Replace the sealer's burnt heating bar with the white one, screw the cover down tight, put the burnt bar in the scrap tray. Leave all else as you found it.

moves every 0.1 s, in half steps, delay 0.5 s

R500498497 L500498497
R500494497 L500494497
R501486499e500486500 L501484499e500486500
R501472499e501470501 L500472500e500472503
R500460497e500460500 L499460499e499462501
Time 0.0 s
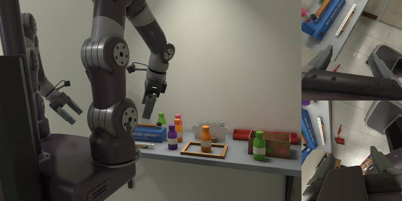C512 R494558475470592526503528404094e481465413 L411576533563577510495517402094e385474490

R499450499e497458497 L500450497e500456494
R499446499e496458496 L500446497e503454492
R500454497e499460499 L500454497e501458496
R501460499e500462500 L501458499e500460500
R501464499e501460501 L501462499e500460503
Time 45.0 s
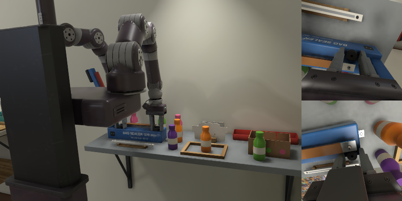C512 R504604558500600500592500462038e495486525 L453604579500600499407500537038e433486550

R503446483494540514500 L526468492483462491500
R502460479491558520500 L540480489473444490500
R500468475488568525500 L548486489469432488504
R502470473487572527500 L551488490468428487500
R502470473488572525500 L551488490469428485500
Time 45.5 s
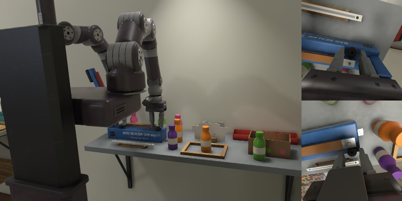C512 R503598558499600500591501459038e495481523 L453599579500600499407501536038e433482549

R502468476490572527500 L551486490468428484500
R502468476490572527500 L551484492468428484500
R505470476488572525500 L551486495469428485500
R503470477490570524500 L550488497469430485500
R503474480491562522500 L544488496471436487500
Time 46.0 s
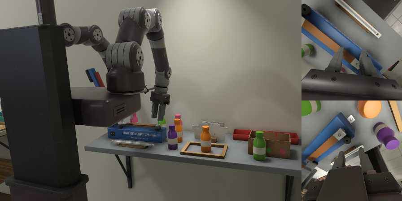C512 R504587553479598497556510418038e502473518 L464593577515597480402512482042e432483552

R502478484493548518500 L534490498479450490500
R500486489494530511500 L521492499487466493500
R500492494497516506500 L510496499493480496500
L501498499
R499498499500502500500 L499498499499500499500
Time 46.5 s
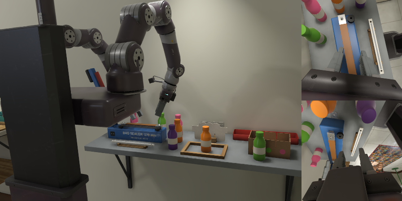C512 R505579547458590511488506401038e511467509 L478590575544586473438508422042e431486554

hold
L497500497500500500500
L497508497
L499520499
L500534497
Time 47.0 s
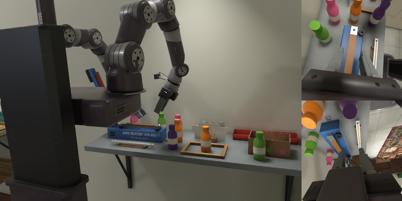C512 R506576544453586519462500408038e513465505 L484588575556580478462500407042e431486553

L500544497
L497542497
L497530497
L499514499
L499504499
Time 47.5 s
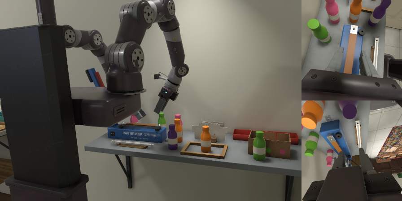C512 R506576544454586520461500408038e513465505 L484591575556580477462500407042e431488554

hold
hold
L497498500500500500460
L497498500500500500460
L499498499500500500476
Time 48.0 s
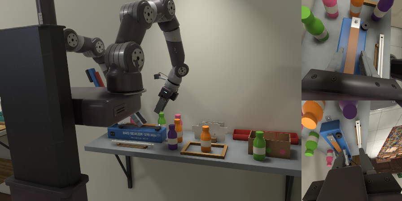C512 R506576544454586519461500408038e513465505 L484600574556580477462500407042e432496555

hold
L499490499
L499476499
L497466494
L492462489
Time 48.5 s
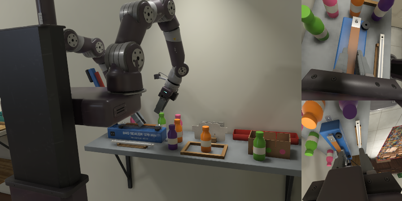C512 R506576544454586519461500408038e513465505 L484600574556580477462500407023e432496555

L481464471
L467468449
R493500504499500499492 L452474430
R484504515500500497500 L438476424
R470512532499500493500 L423478441
R452522552496500490500 L410480467
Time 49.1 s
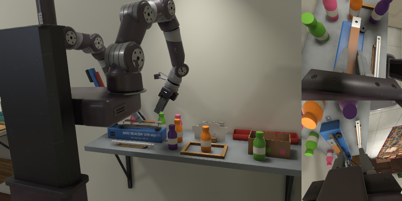C512 R506576544453586519461500408038e513465505 L483594574556580478462500407023e431490554

R441528565495500489500 L400484497
R438530571496500487500 L396490519
R439530570496500487500 L399492531
R439528567497500489500 L402492531
R447524560499500490500 L410492528
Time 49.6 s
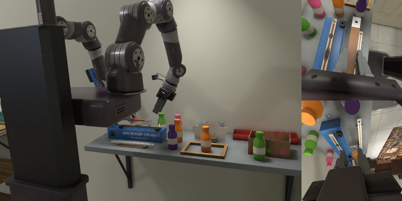C512 R503577548456588518461500408030e511466508 L469587558556580478463501407023e424477547

R455518549499500490500 L426494521
R468514536499500493500 L446496516501500501500
R483508522 L466496511
R493504510501502499500 L482498507
R497500503
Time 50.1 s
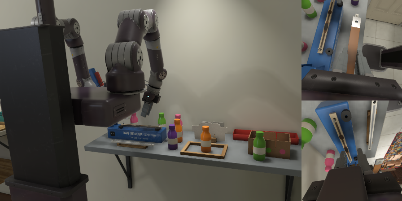C512 R487586567466593513462499408030e497475522 L442584562556579477462500407023e405473552

L500498497
hold
hold
hold
hold
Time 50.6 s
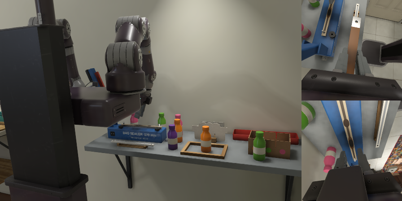C512 R479590577471595512462500408030e490480527 L429583567556580477462500407023e395473554

R501498496 L503498497
R503498494
hold
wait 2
R499514499
R499532499
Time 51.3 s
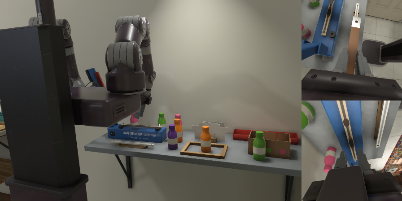C512 R479590577471595512461500408030e490480527 L429583567556580477462500407023e395473554

R500542497
R501546496500498500500
R501536496
R501522499
R501508499
hold
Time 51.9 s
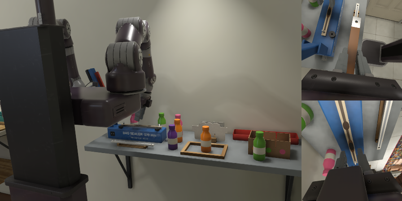C512 R479595577471595512461500408030e490483528 L429583567556580478462500407023e396473554

R500498497
hold
R500498497500500500470
hold
hold
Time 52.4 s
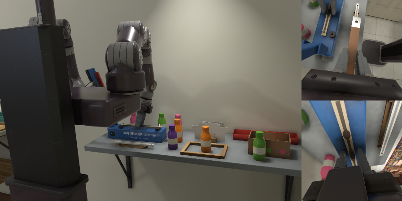C512 R479602576471595512462500407030e490490530 L429583567556580477462500407023e396473554

hold
R500496497
R500484497
R500468497
R500460494
R496460487
R486472463
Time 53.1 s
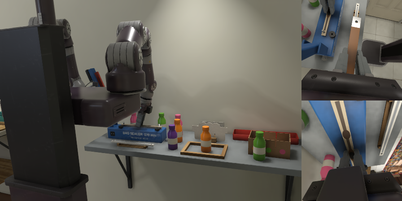C512 R479602576471595512462500407014e490490530 L429583567556580477462500407023e396473554

R480490445
R474506433
R476518435
R482542453
R492562474
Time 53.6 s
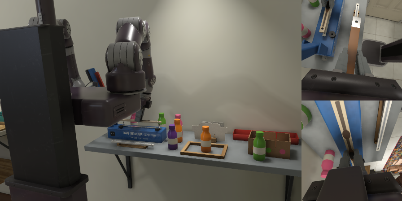C512 R478594575471595512462500408014e490483528 L429583567556580477462500407023e396473554

R499570490
R500570497
R501560499
R501546499
R500532497
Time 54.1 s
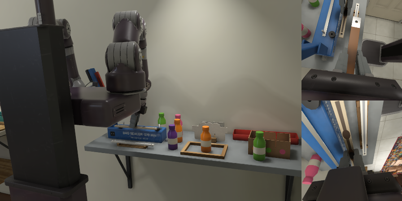C512 R472600560471595511462500407014e486481524 L429583567556580478462500407023e396473554

R500520497
R501508499
hold
hold
hold
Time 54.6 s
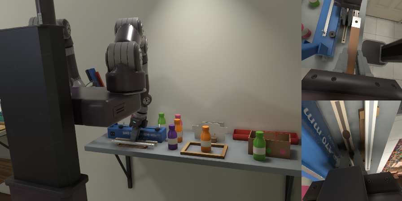C512 R472617560471595511462499407014e486497527 L429583567556580477462500407023e396473554

R500498497500500500510
R500498497500500500507
hold
hold
hold
R501496499
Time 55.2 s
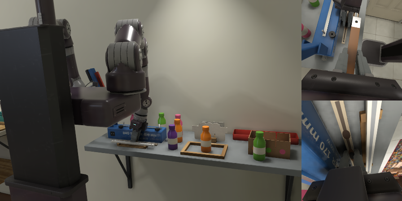C512 R472619560471595511462500407014e486500527 L429583567556580477462500407023e396473554

R501488499
R500478497
R499466496501500501500
R499452493503500503500
R495450483504500510500
R488460470509500524500
R485470464512500533512
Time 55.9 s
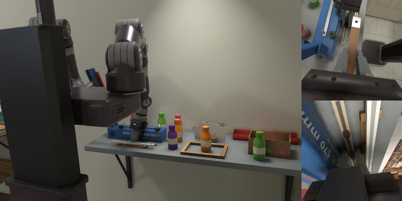C512 R472618560471595511462500407021e486499527 L429583567556580477462500407023e396473554

R485474464512500533500
R488480470509500527500
R493488482507500518500
R496492490504500510500
L500498497
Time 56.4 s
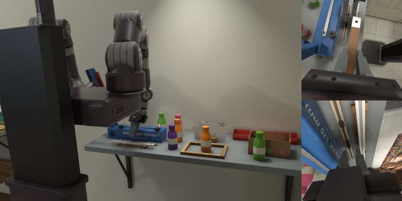C512 R471607556463591516462500408021e489490522 L429583567556580477462500407023e396473554

hold
hold
hold
hold
R499516496
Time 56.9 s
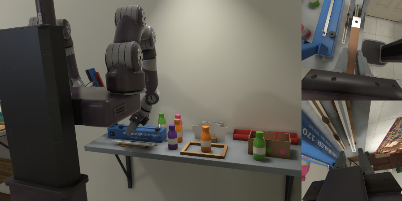C512 R468602551445580523461500408033e495491516 L429583567556580477462500407023e396473554

R497534497
R499544499
R500546497
R500538497
R500524497
R500510497
hold
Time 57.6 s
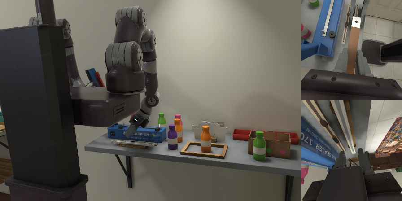C512 R467606550444580523462500408033e495494516 L429583566556580478462500407023e396473554

hold
R501498499500500500466
hold
hold
hold
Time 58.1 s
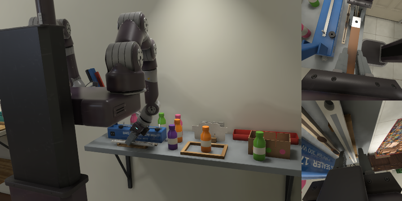C512 R467615550444580523462500408033e495503518 L429583567556580477462500407023e396473554

R499498499
R499486499
R500470500
R504454504
R508440514
R515436533
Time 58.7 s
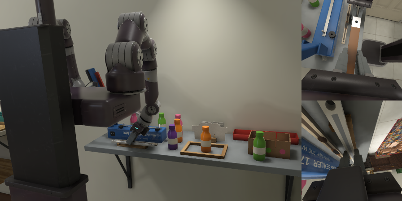C512 R467615550444580523462500408014e495503518 L429583567556580477462500407023e396473554

R522438551
R527452560
R527464563
R523480556
R519492546
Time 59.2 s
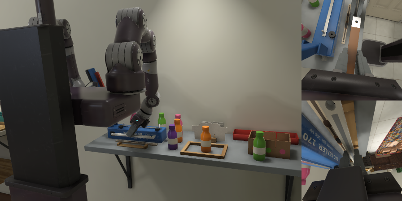C512 R469604553445580523461500408014e495494517 L429583566556580477462500407023e396473554

R515498530
R508498517
R504498507
hold
hold
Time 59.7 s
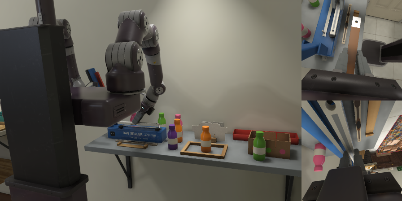C512 R475595569444580522462499408014e498489521 L429583567556580477462500407023e396473554

hold
R500498503
R501498507501498501500
R504498507
R506498509
R504498510
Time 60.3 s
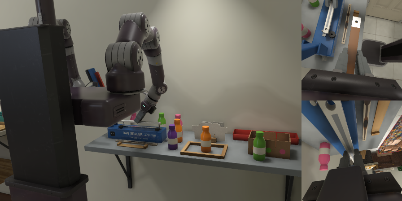C512 R477595573445580523462500408014e499491523 L429583567556580477462500407023e396473554

R503498509
R503498506
R501500504
R501504501
R501508499
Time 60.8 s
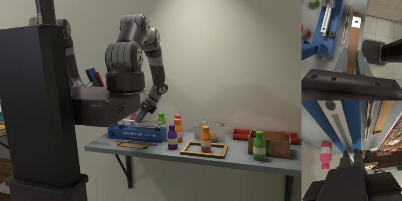C512 R478595575444580523462500407014e499492524 L429583567556580477462500407023e396473554

R500508497
R500508497
R500510497
R500510497
R500508497
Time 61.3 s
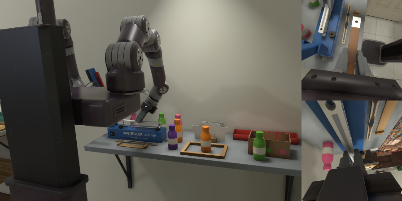C512 R478596577444580523462500407014e500494524 L429583567556580477462500407023e396473554

R500508497
R500508497
R501510499
R501510499
R500506497
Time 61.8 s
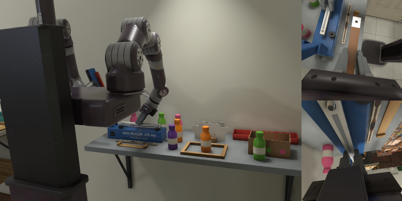C512 R478599577444580523462500407014e500496525 L429583567556580477462500407023e396473554

hold
R499502496500500500500
hold
hold
R500498497
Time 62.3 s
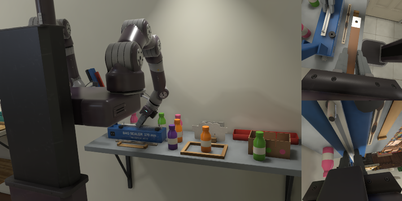C512 R479601577444580523462500407014e500499525 L429583567556580477462500407023e396473554

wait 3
R500498497500500500515
R500500497
R499502499
hold
R500498497
hold
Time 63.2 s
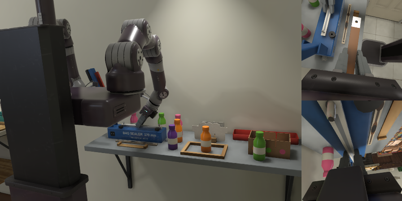C512 R479601577444580523462500407014e500499525 L429583567556580477462500407023e396473554

R501490496 L504498496
R506478494 L517500492
R514464492 L538500485
R526450483500500497500 L563502476
R540446470499500496500 L581504469
R555458450496500493500 L591504465
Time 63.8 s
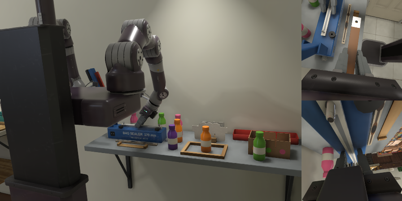C512 R478602577444580523462500407029e500499525 L429583567556580477462500407023e396473554

R568470437495500489500 L594504468
R573476432495498486500 L594506473
R572478430492498486500 L591510482
R569478433492500486500 L586514500
R566480439495500486500 L582520518
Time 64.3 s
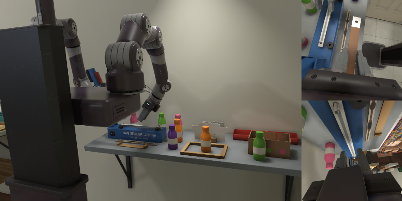C512 R484592573446581523462501408029e502489522 L442584562555580477462500407023e405473552

R553482449495500489500 L569524536
R539486460494498491500 L554526545
R526492472496498493500 L540524547
R514496483 L528518540
R504496493 L515510527
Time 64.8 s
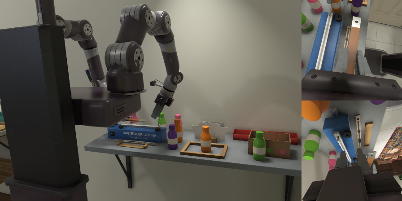C512 R503585556456588519462500408029e510476512 L467587557555580477462500407023e423477548

L510504516
hold
L499498499500500500500
hold
L497498500
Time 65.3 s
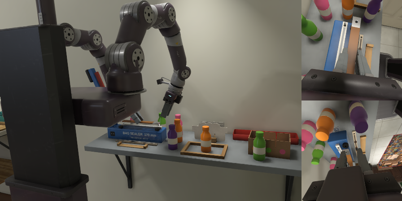C512 R513582546462591516462500407029e514471506 L482594568556580477462500407023e431488552

hold
hold
R496498499 L497498500
hold
R497498500 L496498499
hold
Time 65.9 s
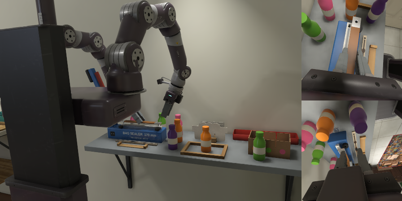C512 R513582546462591515462500407029e514471506 L483595570556580477462500407023e431490553

hold
hold
L500498503
L501498507
L503498509
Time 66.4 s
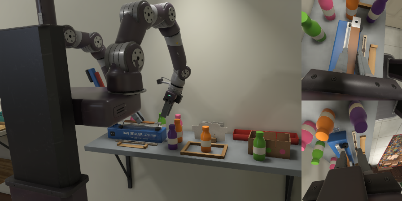C512 R513582546462591515462500407029e514471506 L483595571556580477462500407023e431490553

L503498509
L503498509
L503498509
L501498507
L500500506
L500504503
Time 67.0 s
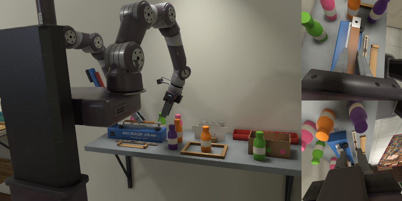C512 R513582546462591515462500407029e514471506 L483595572556580477462500407023e431491554

L497506500
L499508499
L499508499
L499508499
L497510497
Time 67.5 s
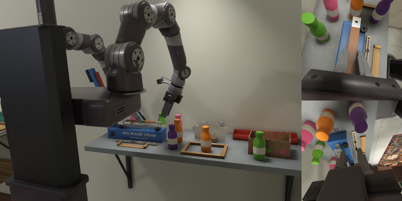C512 R513582546462591515462500407029e514471506 L484596575556580477462500407023e431492554

L497510497
L499508499
L499504499
hold
hold
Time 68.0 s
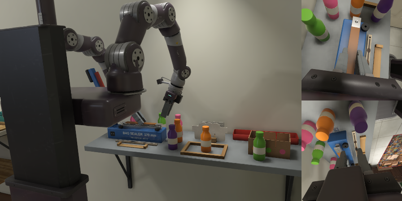C512 R513582546462591515462500407029e514471506 L484599575556580477462500407023e432495555

L499500499500500500517
hold
L499498499
hold
hold
L499496499
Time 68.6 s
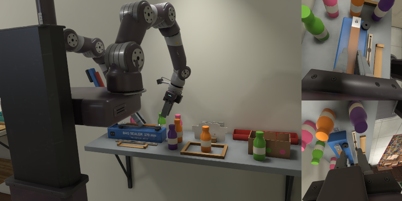C512 R513582546462591515462500407029e514471506 L484600574556580477462500407023e432496555

R496500499501496499510 L499488499
R493502501501484496500 L499474499
R491506506503468492500 L492466497503508503500
R487510510506452486500 L482466495508522509500
R484512512507442482500 L469472491514538517500
R481514512507438482500 L456482487522556526500
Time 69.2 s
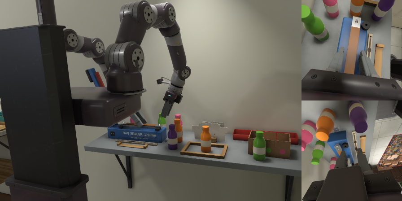C512 R513582546462591515462500407029e514471506 L484600575556580477462500407040e432496555

R483512514509438483500 L446490488528570529500
R486512514509436483500 L444494493529574527500
R487512515507438482500 L443496499529576525500
R484514515507438482500 L445496509528578517500
R484514515507436482500 L445500515527580510500
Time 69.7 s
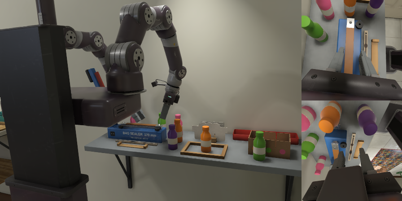C512 R511584549467594507497506400039e510473511 L481593574546585475448503414040e432488554

R484512515507438482500 L447502518525580506500
R484510515509442483500 L453502518523574503500
R488510514509450486500 L459502515518562502500
R491508511506460489500 L469502511516548502500
R493504507503474492500 L480500508510532502500
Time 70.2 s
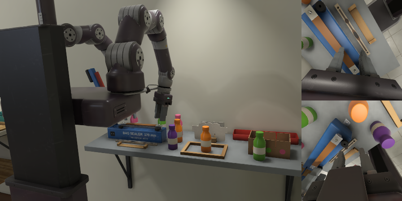C512 R507589553482598498555508417039e502476516 L466591574510598481405503468040e435481549

R496500501501486496500 L489500503504518501500
R500500500501494499500
L499498499
L500498500501500501500
hold
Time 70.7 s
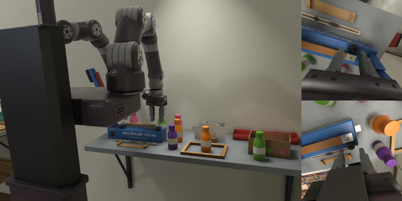C512 R504592557498600499590502456039e495478519 L455592578501600497405502530040e432477548

hold
R499512499 L497514497501500499500
R499530499 L497530497
R499540499 L497540497
R500542497 L499544499
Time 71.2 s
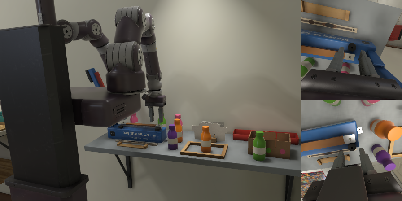C512 R503593558500600500593500462039e494478519 L453592579500600499407500538040e432477548

R501532499 L499534499
R500522497 L497522497
L499508499501500499500
R497502497
R499498499
